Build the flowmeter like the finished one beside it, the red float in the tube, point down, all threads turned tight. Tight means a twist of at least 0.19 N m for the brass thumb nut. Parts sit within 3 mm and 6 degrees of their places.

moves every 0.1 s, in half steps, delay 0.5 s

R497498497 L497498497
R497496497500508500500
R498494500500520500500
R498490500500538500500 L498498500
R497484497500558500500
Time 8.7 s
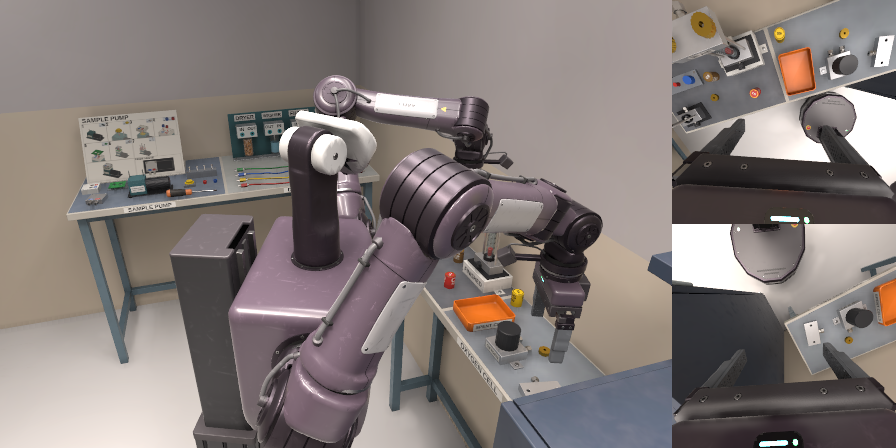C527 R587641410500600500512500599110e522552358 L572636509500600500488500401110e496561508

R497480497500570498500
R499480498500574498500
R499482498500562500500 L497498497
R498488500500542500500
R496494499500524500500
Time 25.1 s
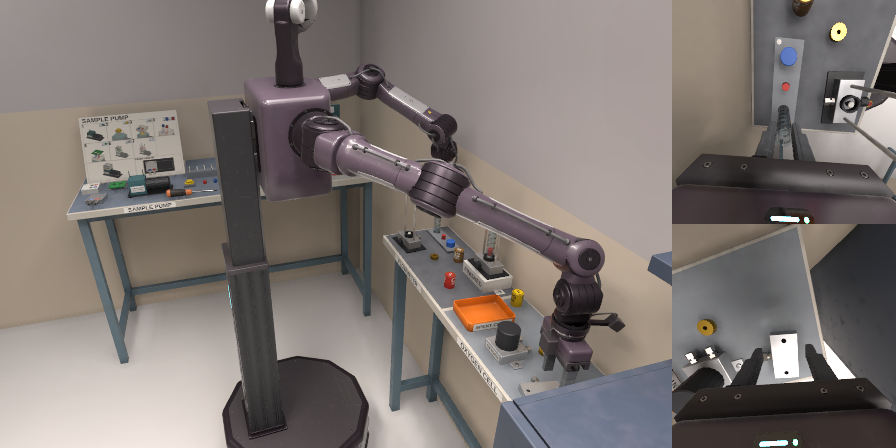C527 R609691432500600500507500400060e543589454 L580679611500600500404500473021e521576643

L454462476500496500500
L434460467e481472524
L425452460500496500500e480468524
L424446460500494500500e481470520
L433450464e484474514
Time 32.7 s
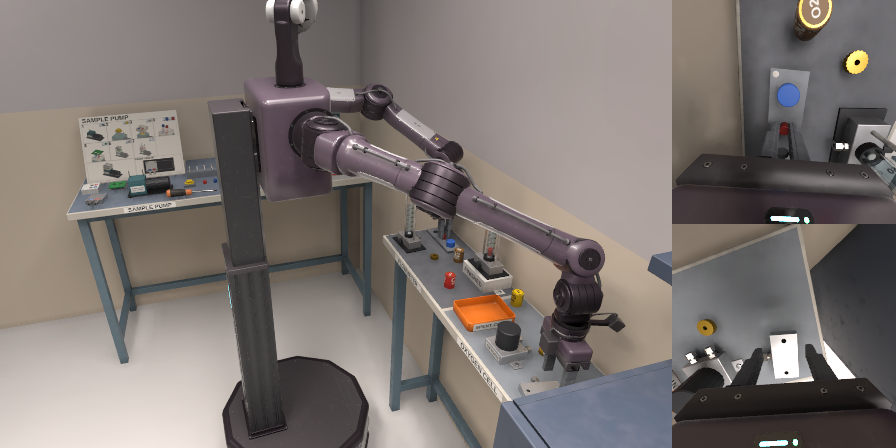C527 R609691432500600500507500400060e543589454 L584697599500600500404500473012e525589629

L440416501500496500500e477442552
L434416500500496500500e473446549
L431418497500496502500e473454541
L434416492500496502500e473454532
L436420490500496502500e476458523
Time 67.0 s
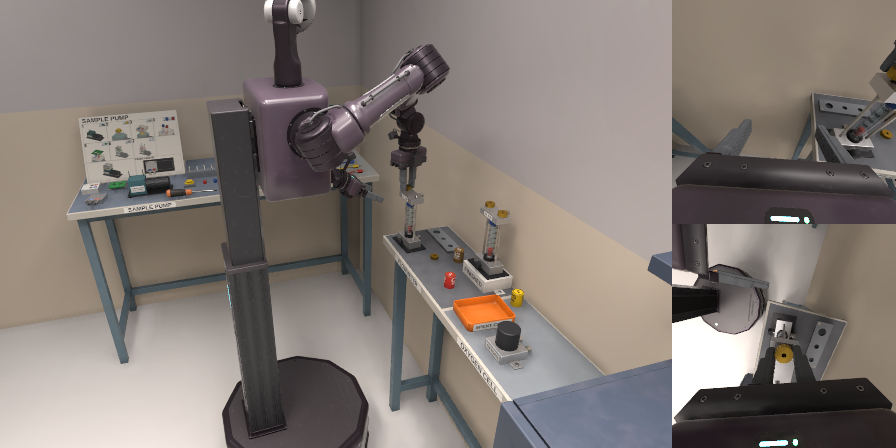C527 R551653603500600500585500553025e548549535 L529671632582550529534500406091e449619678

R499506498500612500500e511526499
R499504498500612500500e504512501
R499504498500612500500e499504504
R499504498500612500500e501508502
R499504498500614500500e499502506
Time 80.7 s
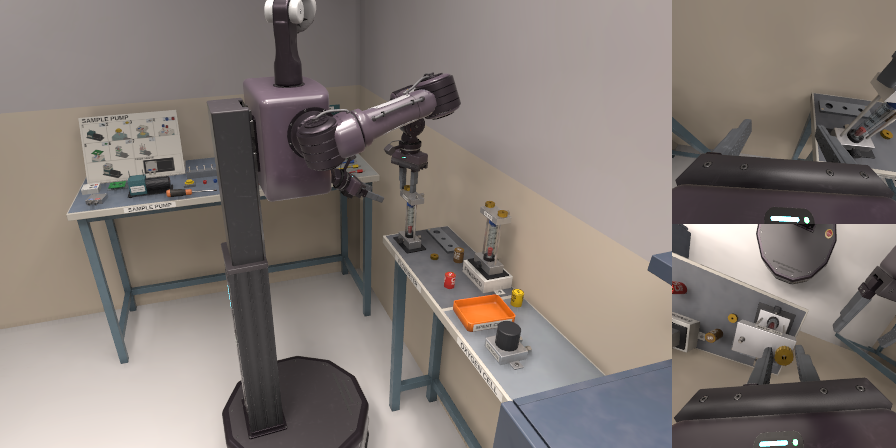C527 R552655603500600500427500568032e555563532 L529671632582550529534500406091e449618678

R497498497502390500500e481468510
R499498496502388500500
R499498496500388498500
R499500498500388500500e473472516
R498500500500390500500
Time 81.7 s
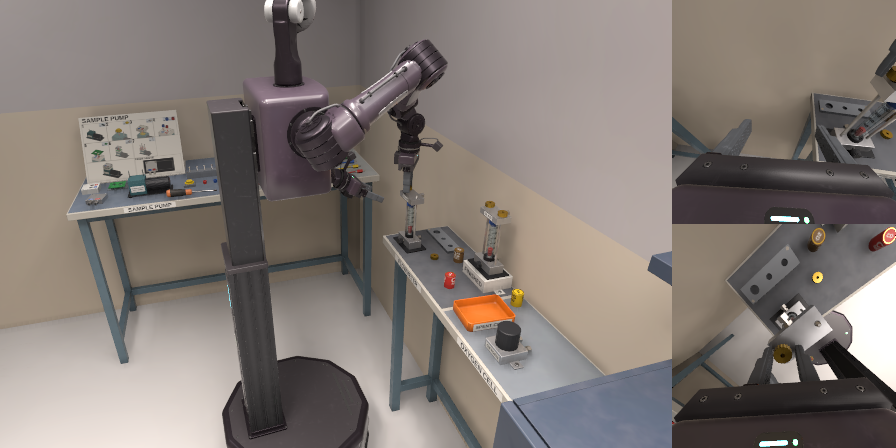C527 R552654603500600500480500402032e545546536 L529671632582550529534500406091e449618677

R499500498500388500500e499504504
R499498498500388500500e499500504
R499498498500388500500e501502502
R499498498500390500500e504506501
R499498498500398500489e500502502
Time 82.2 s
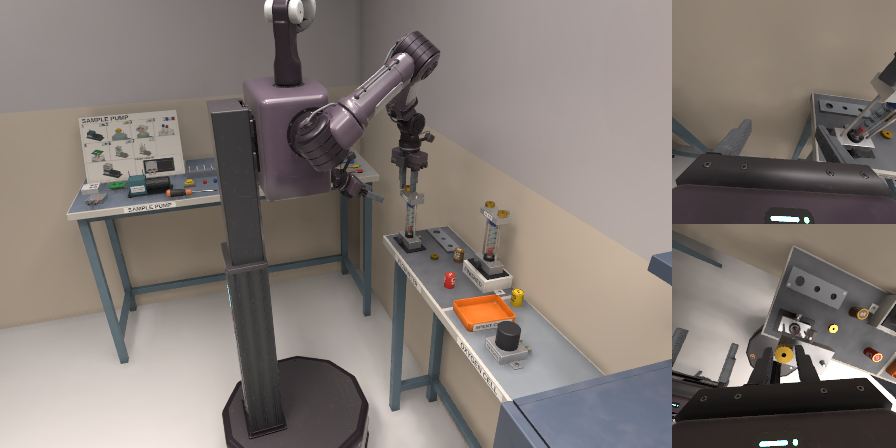C527 R552654603500600500575500434032e542543538 L529671632581550529534500406091e449618677

R499498498500436500500
R499500498500474500500
hold
hold
hold
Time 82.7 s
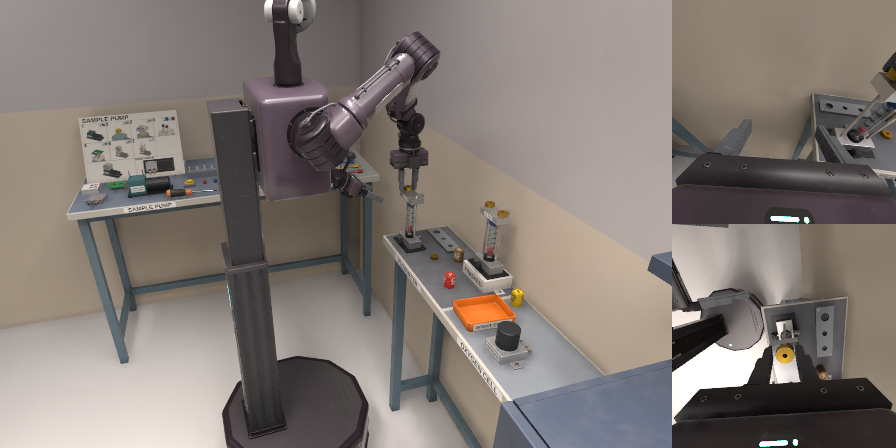C527 R552654603500600500594500534032e542543538 L529671632582550529534500406091e449618677

hold
hold
hold
hold
R497498495500500500495
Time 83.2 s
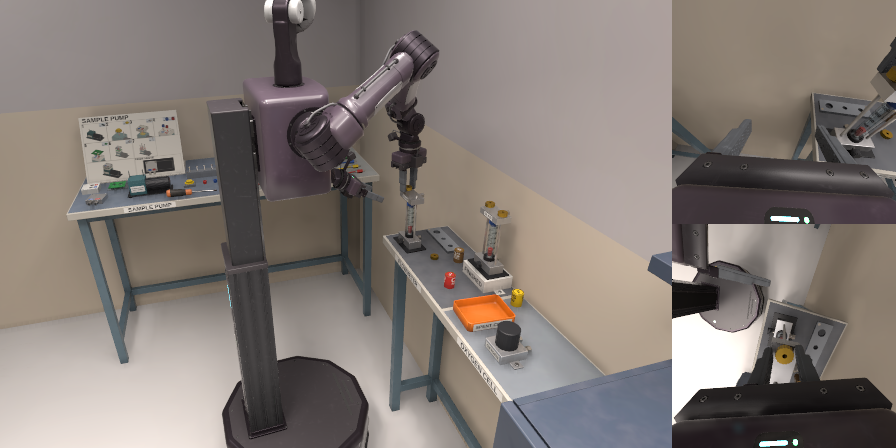C527 R552654603500600500580500560032e542542538 L529671632582550529534500406091e449618677

R497498495500508500500
R499500496500548500500
R499500498500590500500
R499502498500608500500
R499502498500610500500
R497502497500612498500
R497502497500612498500
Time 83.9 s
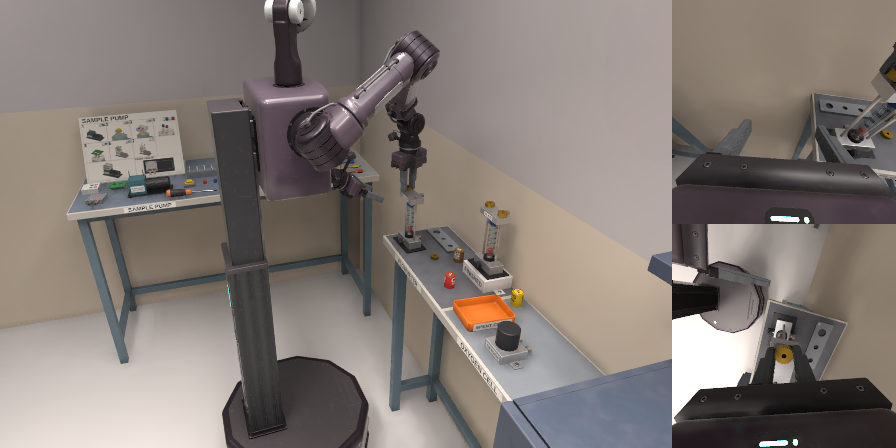C527 R552654603500600500581500558025e542542538 L529671632582550529534500406091e449618677

R499502498502612500500
R499502498502612500500e516530494
R497502497500612500500
R497502497500610500500
R497502497500610500500e511526499
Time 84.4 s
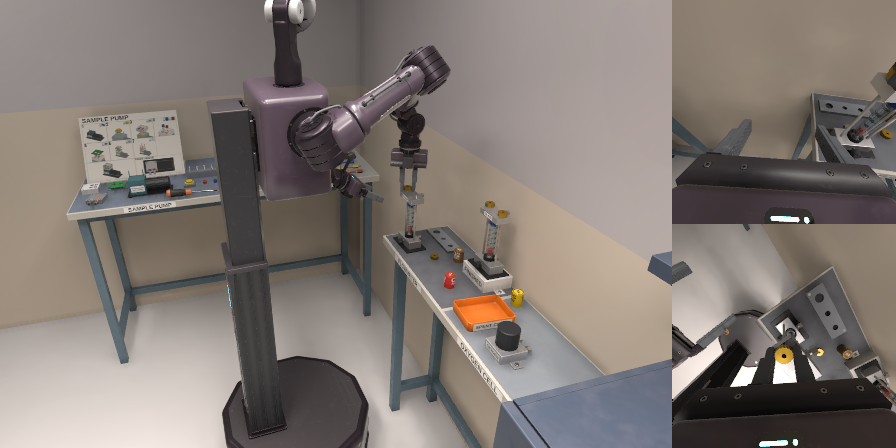C527 R552654603500600499594500466025e549551535 L529671632581550529534500406091e449618677

R499502498500612500500e504512501
R499502498500612500500e499502504
R497502497500612500500e499504504
R497502497500612500500e500502502
R499502498500610500500e499502504
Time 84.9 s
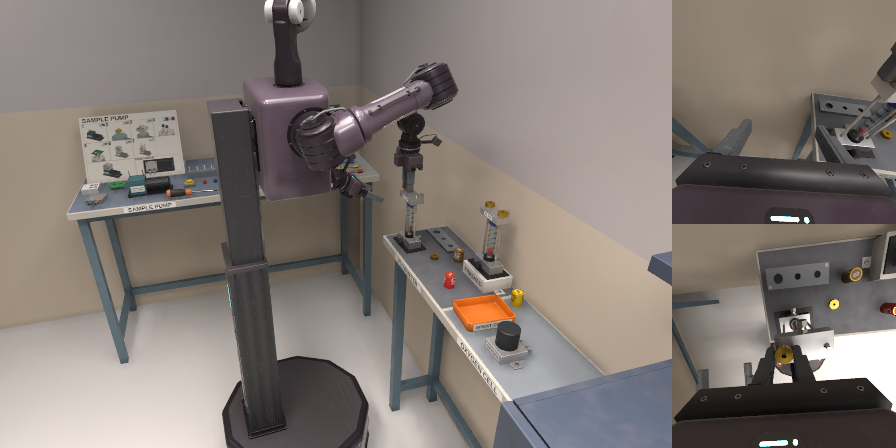C527 R552654603500600500516500401025e554559532 L529671632582550529534500406091e449618677

R499502498500610500500e500502502
R497500497500612500500e500502502
R499500498500612500500e502506500
R499500498500612500510e500500502
R499500498500612500507e502506500
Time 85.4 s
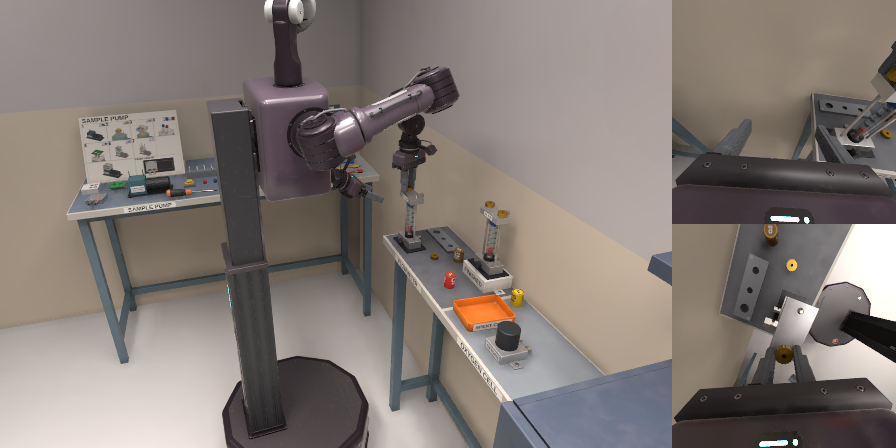C527 R552654603500600500421500439025e554560532 L529671632581550529534500406091e449618677

R499500498500604500500
R499500498500564500500
R499500498500512500500
R499498498500454498500e493482504
R497496497502408499500
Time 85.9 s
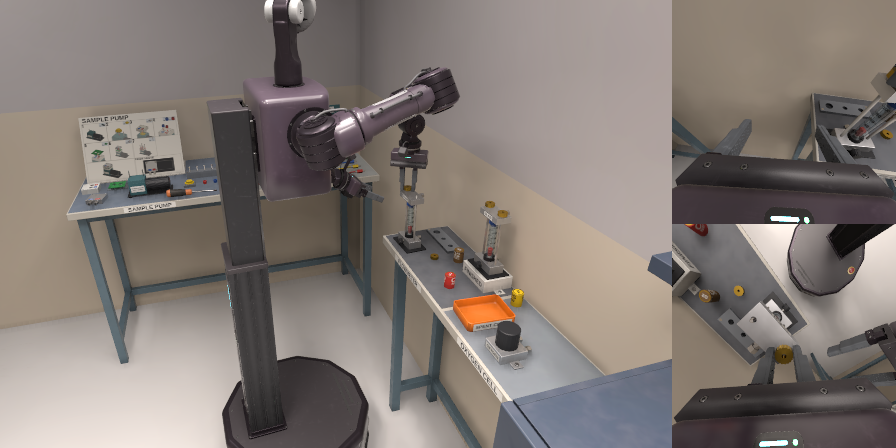C527 R552654603500600500408500539025e554561532 L529671632581550529534500406091e449618678

R497496497500390500500
R499496498500388500500e483468510
R500496498500388500500
R499498496500388500500
R497498497500388500500e481468512
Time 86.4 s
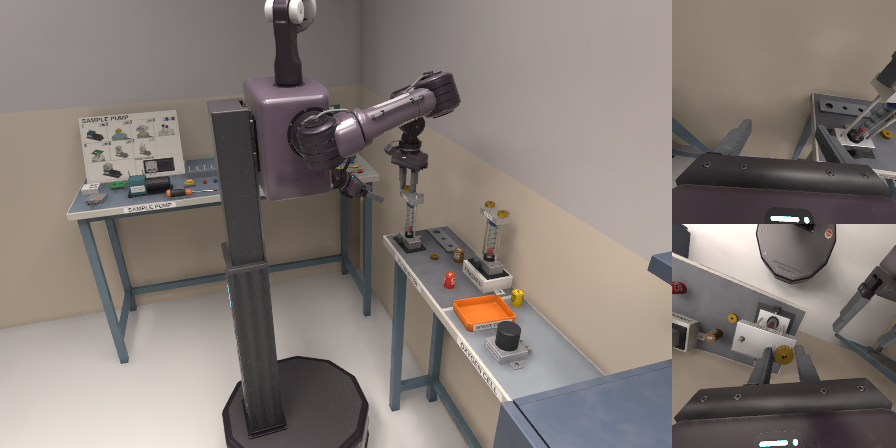C527 R552655603500600500427500568032e555562532 L529671632581550529534500406091e449618677

R499498498500388500500
R499498498500388500500
R499500498500388500500e474470514
R499498496500388500500
R499498496500388500500
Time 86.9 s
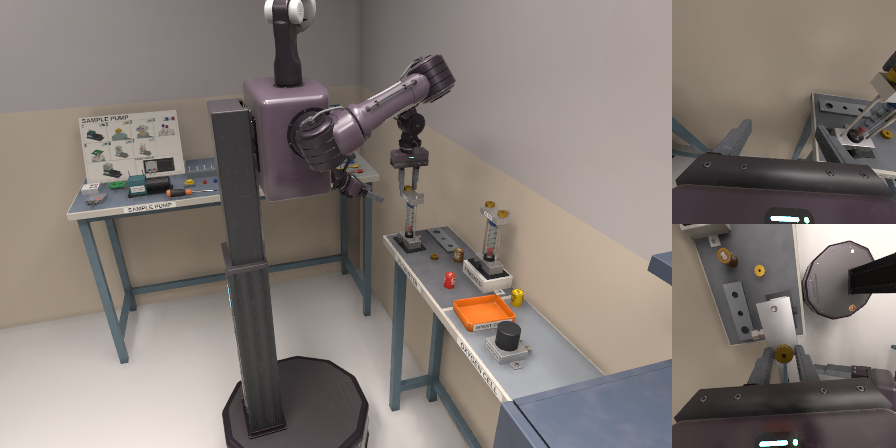C527 R552654603500600500405500469032e551554534 L529671632582550529534500406091e449618678

R499498498502388500500e488490507
R499500498502388500500e497500503
R499498498500388500500e501502502
R499498498500388500500e501504504
R499500498500388500500e501504502
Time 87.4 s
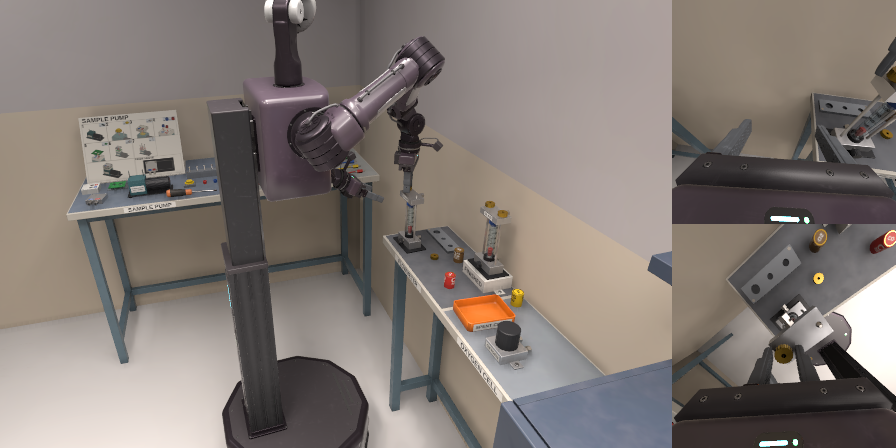C527 R552654603500600499482499402032e544545537 L529671632581550529534500406091e449618677

R499500498500388500500e499502504
R499498498500388500500e500500502
R499498498500388500500e502502500
R499498498500388500500e500502502
R499498498500388500500e500502502
